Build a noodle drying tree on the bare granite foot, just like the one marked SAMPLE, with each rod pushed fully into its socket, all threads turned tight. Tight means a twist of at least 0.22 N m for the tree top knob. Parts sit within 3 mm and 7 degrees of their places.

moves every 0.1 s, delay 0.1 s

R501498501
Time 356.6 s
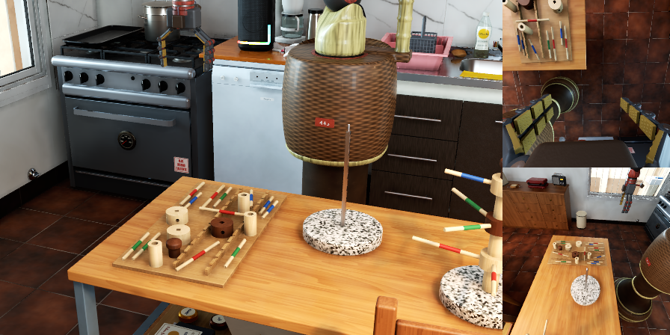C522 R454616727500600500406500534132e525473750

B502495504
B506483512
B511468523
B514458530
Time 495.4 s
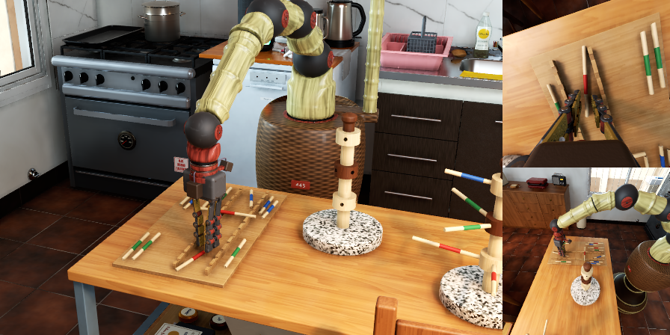C522 R475688592500600500418500558022e513569677

R500504501
hold
hold
R501499501500500500478
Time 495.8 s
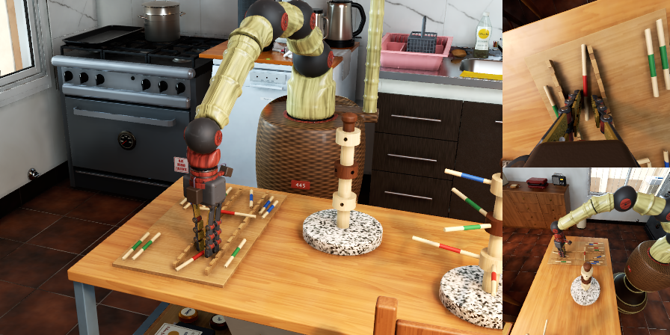C522 R475691592500600500418500558022e513571677

hold
hold
hold
hold
hold
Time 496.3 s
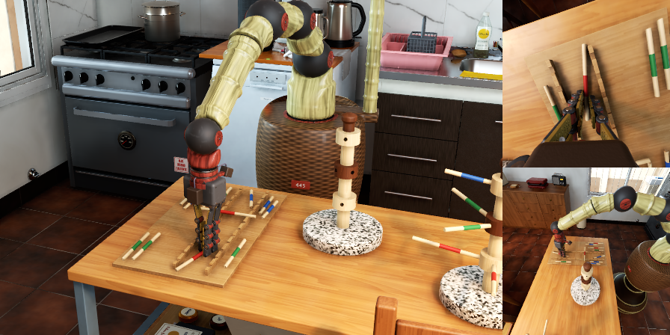C522 R475691592500600500418500558011e513571677

hold
hold
hold
R501492501
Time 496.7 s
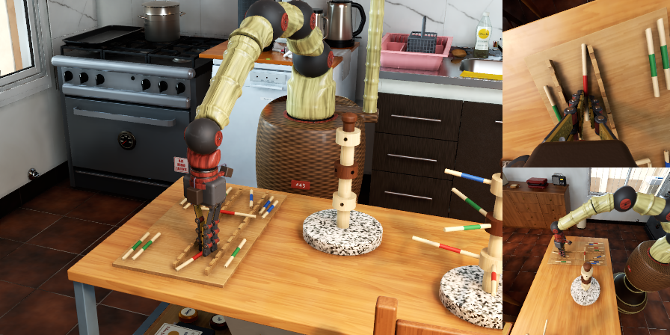C522 R475691592500600500418500558008e513571677

R502484501
R507471501500502499500
R517464501500505499500
R534469499501510499500
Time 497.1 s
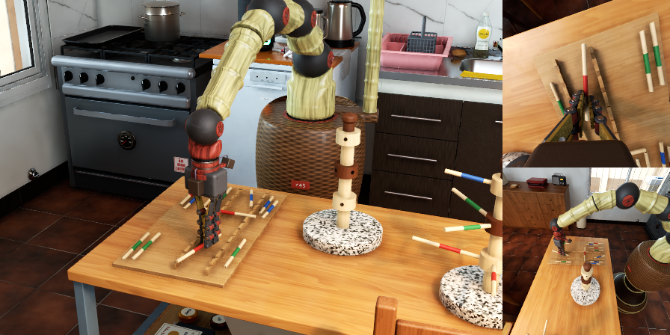C522 R477684592501600500419501559008e514567678

R549480498501513499500
R557488498501515498500
R558488497501516498500
R557488498501516498500
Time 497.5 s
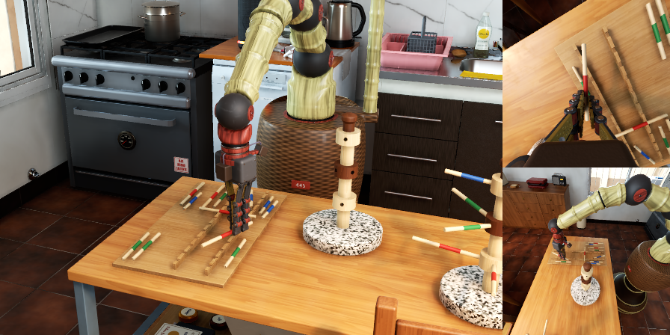C522 R497676591502600500432501574008e523559680

R556488499501516498500
R556487499500516497500
R557487498500516497500
R556487498501516497500
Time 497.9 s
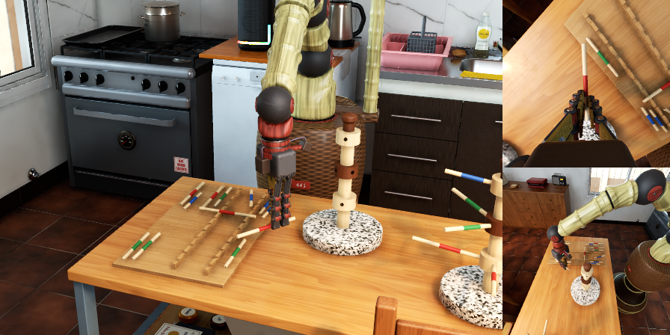C522 R520672590505600500451502587008e535553681

R556488498501516498500
R556488498501516498500
R556487498500515498500
R555488498500515497500
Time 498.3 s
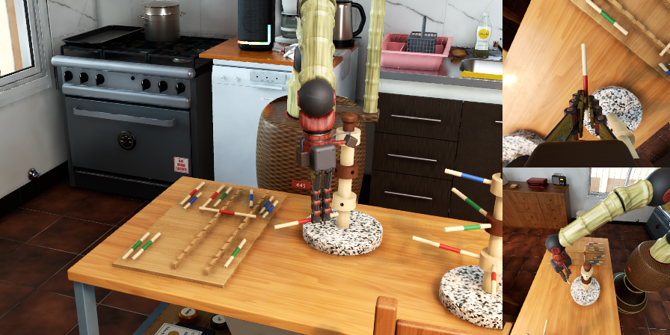C522 R544667588507600501473501596008e545550681

R555487498500516497500
R555488498501516497500
R556487498500516498500
R556488500500516498500
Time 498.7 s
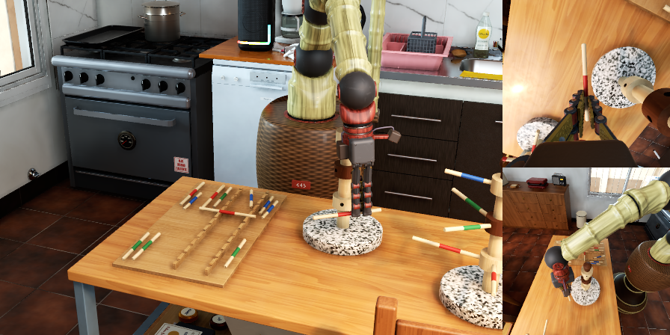C522 R567663586510600499495501600008e556548682

R555489503500516498500
R550492515500517497500
R544497527500517497500
R533500535500515497500
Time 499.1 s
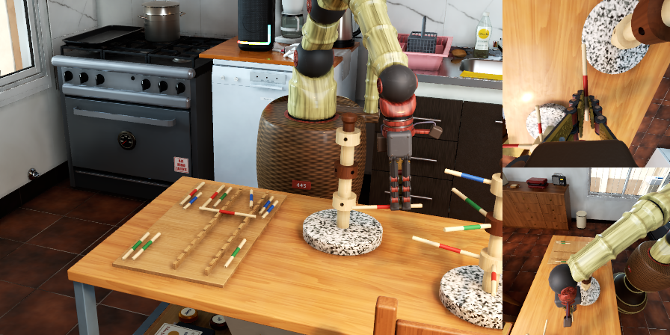C522 R590660589511599497519501598008e566546685

R522502535500512498500
R507505526500508499500
R496508516500504499500
R492508508
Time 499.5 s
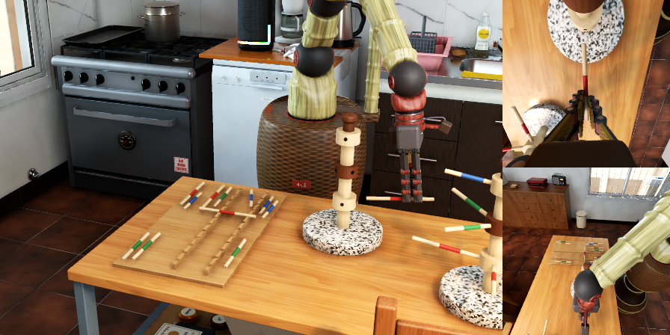C522 R598661600512599494534501594008e569540693

R492505505
R494501503
R496500503
hold
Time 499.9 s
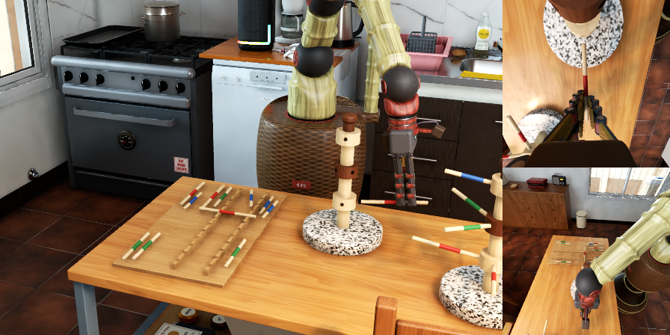C522 R595665603513599495535500594008e568539694

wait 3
R499498501
R498498501
hold
hold
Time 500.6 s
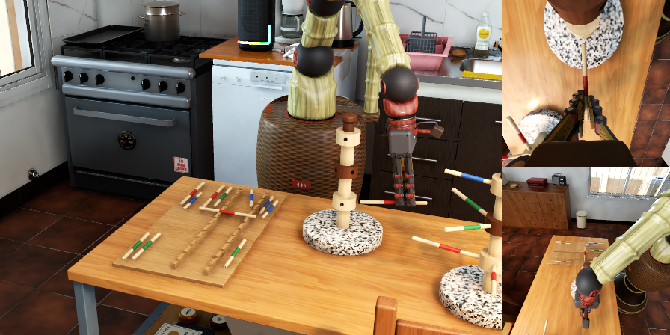C522 R595665603513599495534501594008e568540694

R499498502
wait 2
R497499502
R494499503501500500500
R492499504
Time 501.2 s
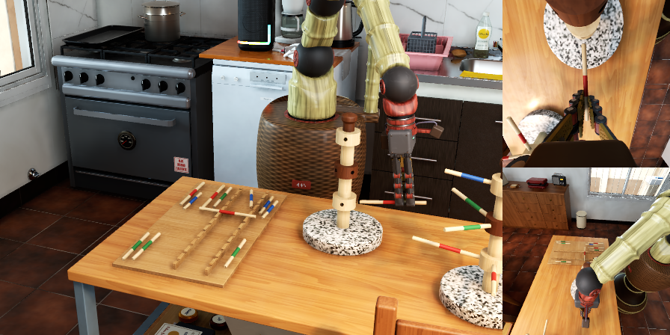C522 R594665603513599495534501594008e568539694

R491499504
R490499505
R489499505
R489500505
